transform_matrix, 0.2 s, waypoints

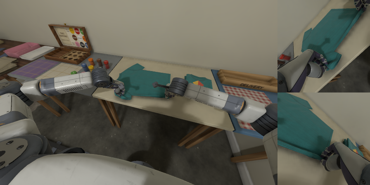R 562 -54 25, 1 -1 -100, 100 1 1, 0, tips 17 43 123, 22 57 125, 4 56 125, -12 52 122, -28 54 109. L 484 254 32, -10 2 -100, -98 17 10, 0, tips 17 -47 121, 25 -57 125, 4 -54 124, -12 -50 122, -28 -52 109. Base. Camera 126 21 511, 64 18 -75, 27 -96 0
right matrix: -0.006 1.000 0.012 0.562 1.000 0.006 -0.006 -0.054 -0.006 0.012 -1.000 0.025; gripper: 0.000; thumb: 0.017 0.043 0.123; index: 0.022 0.057 0.125; middle: 0.004 0.056 0.125; ring: -0.012 0.052 0.122; little: -0.028 0.054 0.109
left matrix: -0.175 -0.980 -0.096 0.484 -0.985 0.174 0.018 0.254 -0.001 0.098 -0.995 0.032; gripper: 0.000; thumb: 0.017 -0.047 0.121; index: 0.025 -0.057 0.125; middle: 0.004 -0.054 0.124; ring: -0.012 -0.050 0.122; little: -0.028 -0.052 0.109
base: 0.000 0.000 0.000

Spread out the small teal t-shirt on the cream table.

right matrix: -0.006 1.000 0.009 0.546 1.000 0.007 -0.006 -0.054 -0.006 0.009 -1.000 0.025; thumb: 0.019 0.070 0.108; index: 0.020 0.040 0.118; middle: 0.005 0.047 0.121
left matrix: -0.175 -0.977 -0.122 0.467 -0.985 0.174 0.019 0.254 0.003 0.123 -0.992 0.032; thumb: 0.019 -0.070 0.109; index: 0.020 -0.040 0.118; middle: 0.005 -0.046 0.120
